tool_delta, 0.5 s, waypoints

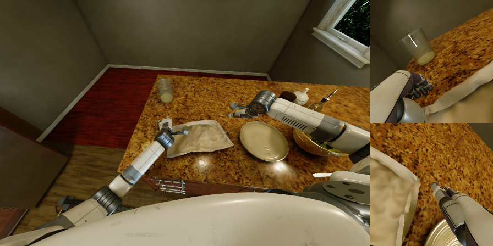R 285 551 382, -1 94 -34, 2 34 94, 29, tips 56 104 74, 26 143 97, 4 153 101, -17 145 97, -40 123 85. L -86 649 449, 8 94 34, 20 32 -93, 82, tips 19 6 123, 21 -91 125, 4 -91 125, -13 -92 122, -27 -91 109. Base. Head -9 53. Camera 1598, 0 80 60, 100 0 0

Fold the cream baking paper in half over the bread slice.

R500501500500500500499t500500500i500500500m500500500r500500500 L497498513489499499505t497504498i500500500m500501500r500500500l499498499 B500500500 E499500
